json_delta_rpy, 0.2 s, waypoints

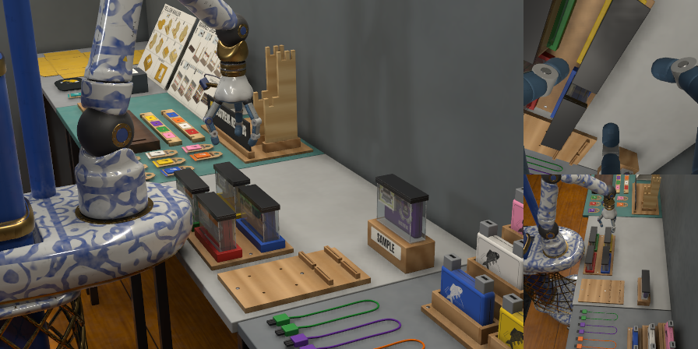R 388 152 200, -2 0 -100, 100 -1 -2, 80, tips 0 -48 146, 41 23 147, -42 24 147. Base. Camera -230 -1540 780, 35 87 -35, 92 -39 -4

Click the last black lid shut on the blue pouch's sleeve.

{"arm": {"position": {"x": 1.2, "y": 0.8, "z": 15.8}, "rotation": {"roll": -0.1, "pitch": 0.3, "yaw": 0.0}, "thumb": {"thumb_x": 0.0, "thumb_y": -0.8, "thumb_z": -0.7}, "index": {"index_x": -0.2, "index_y": 0.0, "index_z": -0.3}, "middle": {"middle_x": 0.1, "middle_y": -0.1, "middle_z": 0.1}}, "base": {"forward": 0.1, "left": 0.0, "turn_left": 0.0}}
